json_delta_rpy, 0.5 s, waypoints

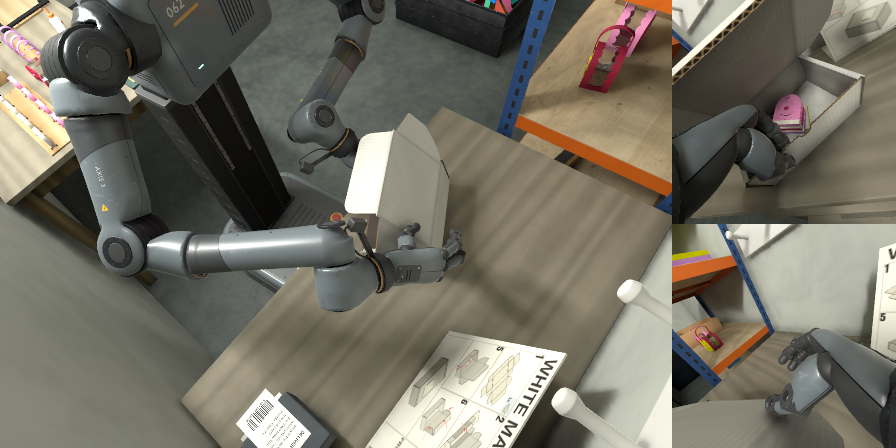R 611 -80 163, -17 82 -55, 98 21 1, 51, tips 18 12 124, 27 80 125, 6 79 125, -13 40 67. L 439 2 55, 14 1 -99, -97 -18 -14, 0, tips 18 -37 123, 24 -52 123, 6 -49 123, -14 -43 56. Base. Camera 741 -410 869, -37 32 -87, 82 55 -15

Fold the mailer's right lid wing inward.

{"right": {"position": {"x": 5.1, "y": 5.6, "z": -3.5}, "rotation": {"roll": 0.0, "pitch": 0.5, "yaw": 0.0}, "grip": 0.35, "thumb": {"thumb_x": -1.6, "thumb_y": 8.0, "thumb_z": 0.0}, "index": {"index_x": -1.4, "index_y": -9.5, "index_z": 0.0}, "middle": {"middle_x": 0.0, "middle_y": -9.9, "middle_z": 0.0}, "ring": {"ring_x": 0.0, "ring_y": 0.2, "ring_z": -0.2}}, "left": {"position": {"x": 1.5, "y": 1.3, "z": -3.9}, "rotation": {"roll": 0.3, "pitch": 0.3, "yaw": 0.1}, "thumb": {"thumb_x": 3.0, "thumb_y": -31.9, "thumb_z": -16.0}, "index": {"index_x": -1.0, "index_y": 13.6, "index_z": -6.9}, "middle": {"middle_x": 0.0, "middle_y": 13.7, "middle_z": -8.8}, "ring": {"ring_x": 0.1, "ring_y": 0.0, "ring_z": -0.1}}}
